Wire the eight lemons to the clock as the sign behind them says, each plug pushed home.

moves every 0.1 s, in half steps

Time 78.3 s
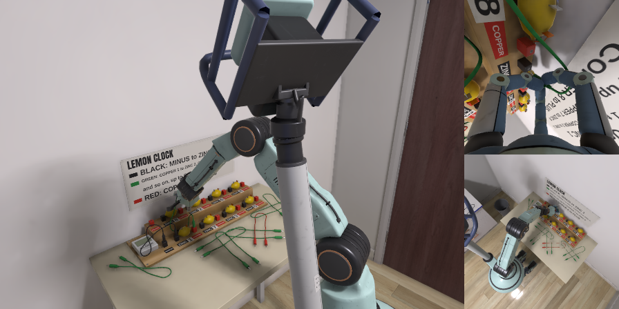C520 R443644515478560577484420558003t500495626i511502633m489504633e511551430

R497484492
hold
hold
hold
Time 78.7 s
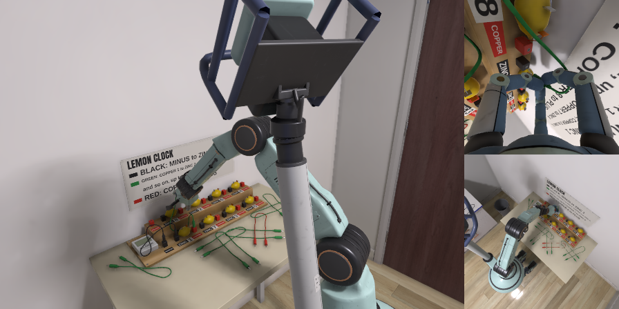C520 R442643515478560577484420558003t500495626i511502633m489503633e512550429

hold
hold
R500506504511504507500
R501514508519506512500
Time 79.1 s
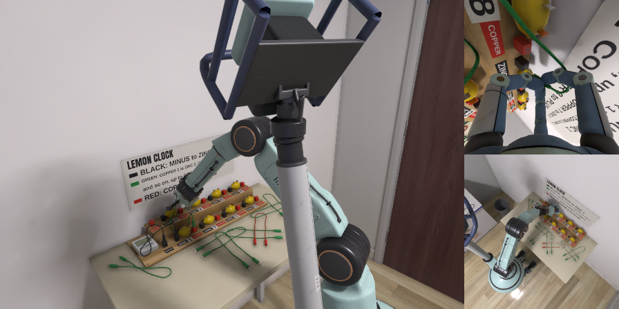C520 R443644516477555580488416554003t500495626i511502633m489503633e511551430

R501516508513502511500
R501512508
R503508506
R503510506
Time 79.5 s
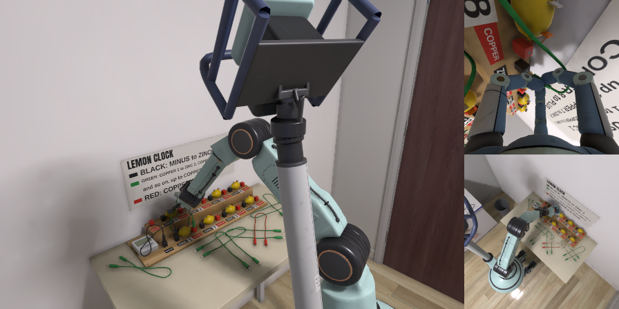C520 R443646517476551583491414550003t500495626i511502633m489503633e509553431

R500512502
R500512500
R500512498
hold
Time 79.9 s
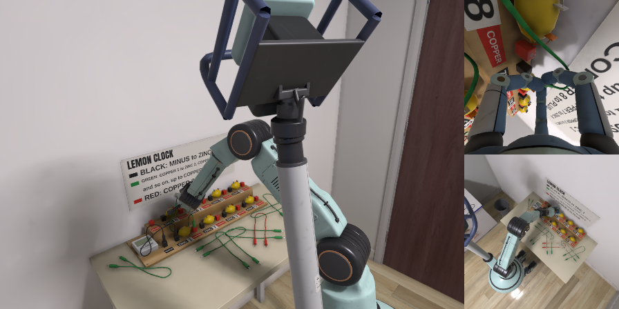C520 R443648517476551583491414550002t500495625i511501633m490505633e509554432

hold
hold
hold
hold
hold
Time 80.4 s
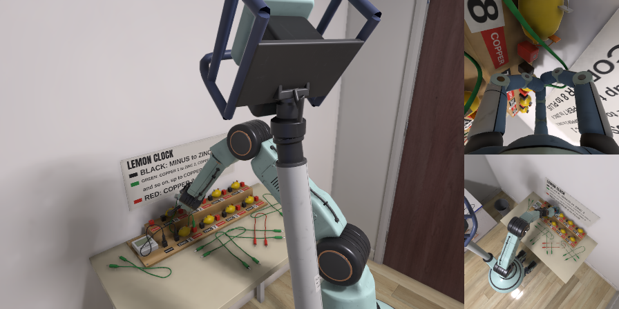C520 R443648517476551582491414550002t500495625i511500633m490504633e508554432

hold
R500490502
R500478502
R500474500
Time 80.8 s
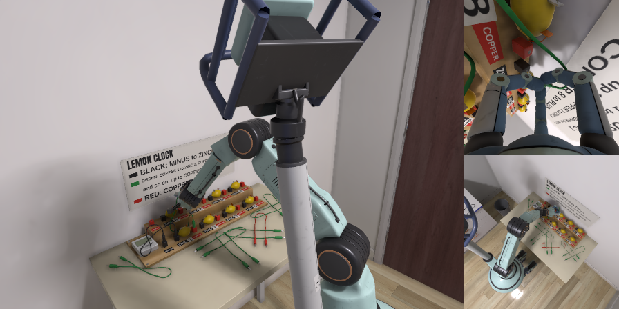C520 R443645517476551583491414550002t500495625i511500633m490504633e509553431

R500476500
R500486500
hold
hold
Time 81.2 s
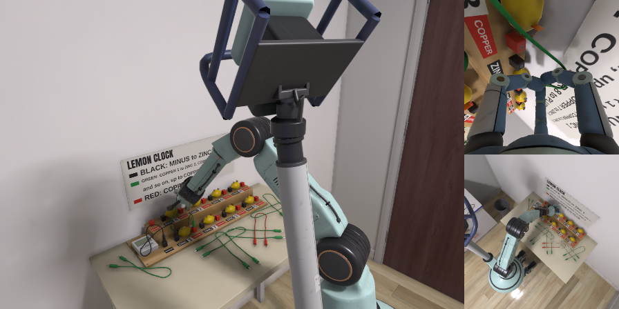C520 R443643517476551583491414550002t500495625i511500633m490504633e511552430

R500484500
R500466500
R502448496502502500500
R507438487502502498500
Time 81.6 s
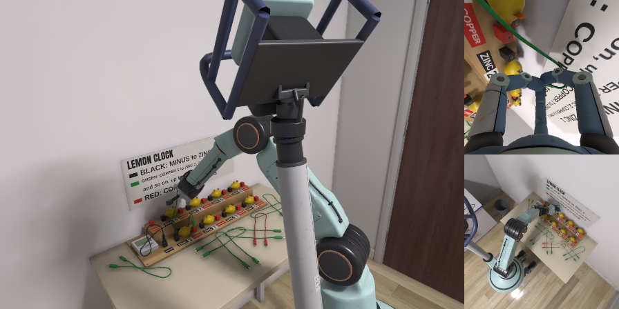C520 R443635517476550583491414550002t500495625i511500633m490504633e513549428

R520442461497502492500
R533454436494502485500
R543478417487504477500
R548502408480504470500
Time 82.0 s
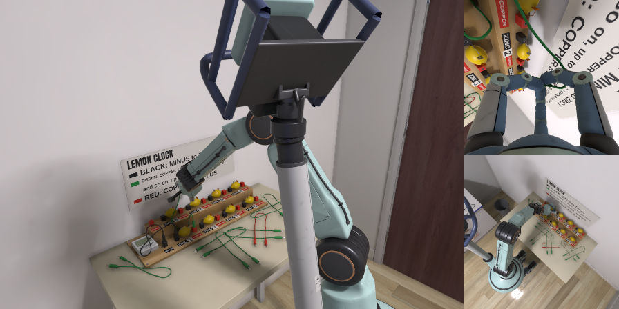C520 R451627502485558580481419555002t500495625i511500633m490504633e521540420

R549514404474502463500
R551520405467502460500
R550526408459500460500
R550534410451500461500
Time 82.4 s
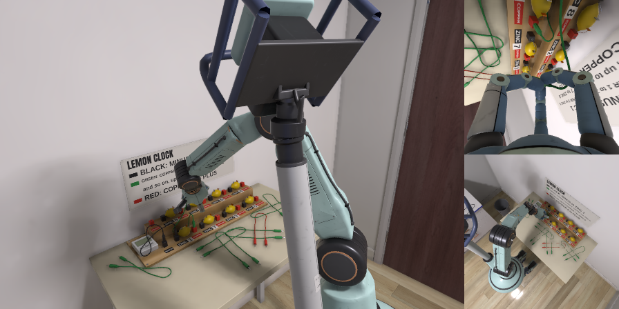C520 R461631484501575566463439570002t500495625i511500633m490504633e526536414

R546538412446498464500
R545544416440496467500
R543546422435494473500
R542548425431494480500
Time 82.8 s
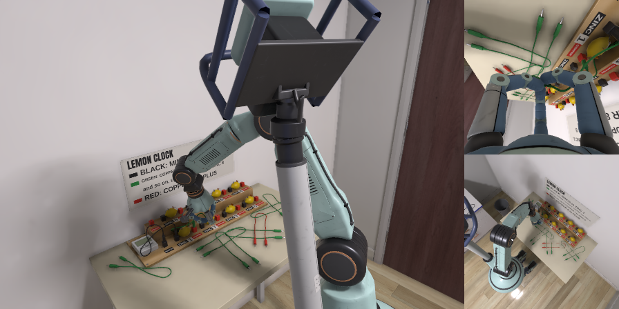C520 R473642463521595524450489586002t500495625i511500633m489503633e526536415

R542552429432496484500
R539556435432498488500
R536566444435502491500
R532574450437504495500
